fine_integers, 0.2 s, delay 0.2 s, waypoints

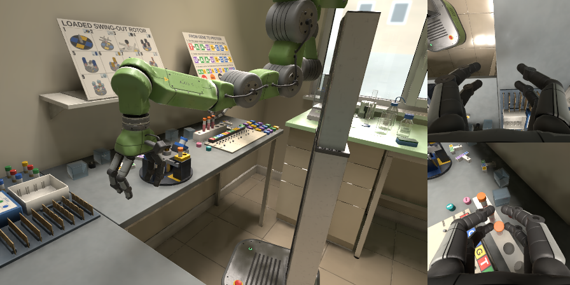R 497 -320 139, 53 55 -64, 72 -70 0, 10, tips 19 -14 146, 18 12 146, -18 17 147, -18 -17 147. L 342 603 186, -1 0 -100, 31 95 0, 63, tips 18 39 146, 18 -40 146, -18 -40 147, -18 39 146. Base. Camera -13 1083 527, 31 -88 -35, -93 -35 7
49745,-31963,13862,-23759,-10083,-11133,994,1888,-1395,14609,1842,1199,14597,-1842,1734,14726,-1842,-1699,14738,34196,60283,18557,-4992,-30947,1,6300,1832,3931,14635,1842,-3969,14648,-1842,-3968,14677,-1842,3949,14643,0,0,0

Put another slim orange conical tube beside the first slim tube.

49705,-31903,14563,-23878,-10009,-11079,1369,1885,-1502,14655,1842,1480,14680,-1842,1431,14669,-1842,-1508,14696,34220,60316,18577,-5028,-30889,17,6403,1833,3948,14637,1842,-3971,14649,-1842,-3937,14674,-1842,3980,14645,-40,26,-1
